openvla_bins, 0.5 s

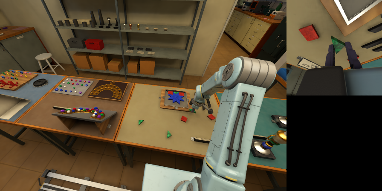R 357 107 800, 2 67 75, 56 -62 55, 26. Base. Camera 703, 0 -71 -71

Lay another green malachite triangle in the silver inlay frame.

72 92 165 146 90 75 0 128 128 128
